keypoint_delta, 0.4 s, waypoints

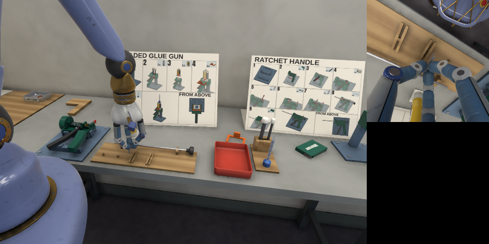R -158 395 537, -1 100 0, -99 -1 14, 3, tips 0 -10 147, 7 6 146, -8 6 146. Base. Camera 443, 1 50 86, 100 -2 0

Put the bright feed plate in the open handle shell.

R454475530495499501504499499t500504498i498497498m502497498 B500500500
